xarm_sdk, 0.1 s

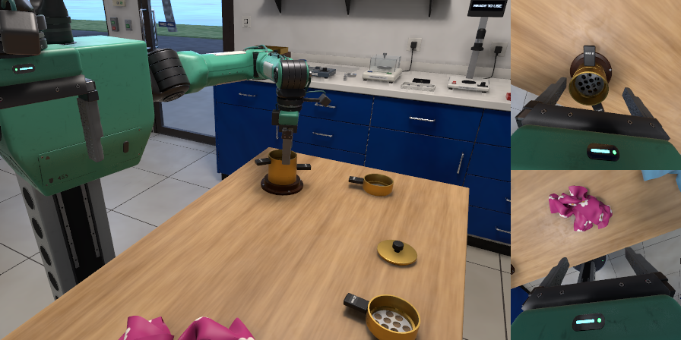R 488 -212 330, 0 0 -100, 0 -100 0, 110. L 355 427 112, 0 -1 -100, 55 -83 1, 110. Base. Camera 900 -332 497, -59 68 -43, 75 66 0
right.set_servo_cartesian([487.6, -212.3, 329.6, 179.9, 0.1, 0.0])
right.set_gripper_position(850)
left.set_servo_cartesian([355.5, 427.4, 111.8, 179.6, 0.4, 33.5])
left.set_gripper_position(850)
base.move(0.0, 0.0, 0.0)

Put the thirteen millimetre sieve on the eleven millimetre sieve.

right.set_servo_cartesian([488.9, -212.6, 329.0, 180.0, 0.2, 0.0])
left.set_servo_cartesian([395.8, 401.5, 123.6, 179.7, 0.5, 33.5])
base.move(-0.1, 0.0, 0.0)
